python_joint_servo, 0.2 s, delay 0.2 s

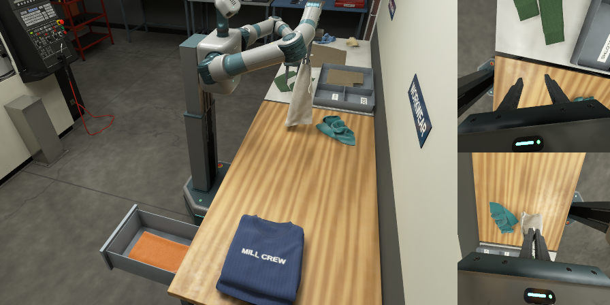R joints 113 8 -81 94 114 -100 0, 499 62 1286, 0 0 -100, -100 -1 0, 6. L joints 78 78 -84 136 84 -88 -11, 397 383 1007, 0 0 -100, 94 35 0, 59. Torso joints 790. Base. Camera 640 -1539 1941, -27 73 -63, 94 33 -2
right.servo_j([1.966, 0.147, -1.408, 1.649, 1.981, -1.745, -0.008])
right.gripper.move(0.006)
left.servo_j([1.365, 1.357, -1.467, 2.381, 1.468, -1.534, -0.191])
left.gripper.move(0.059)
torso.move(0.790)
base.move(0.000, 0.000, 0.000)

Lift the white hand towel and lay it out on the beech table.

right.servo_j([2.071, 0.215, -1.437, 1.597, 2.074, -1.778, -0.110])
right.gripper.move(0.005)
